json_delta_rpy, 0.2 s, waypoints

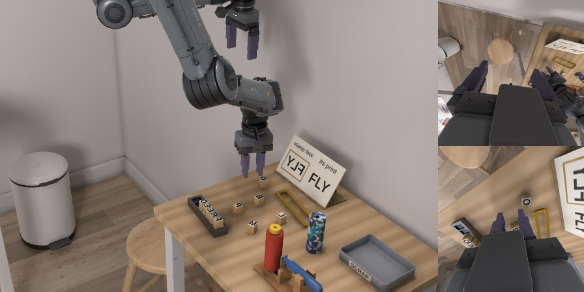R 372 -195 869, 0 0 -100, 94 -33 0, 31. L 494 41 1121, 0 0 -100, 0 -100 0, 94. Base. Camera -494 -1311 1789, 48 71 -51, 83 -55 1

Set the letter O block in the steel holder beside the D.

{"right": {"position": {"x": 35.7, "y": 3.1, "z": -4.6}, "rotation": {"roll": 0.0, "pitch": 0.0, "yaw": -2.8}}, "left": {"position": {"x": 0.0, "y": -0.1, "z": 0.0}}, "base": {"forward": -0.2, "left": -0.1, "turn_left": 0.0}}
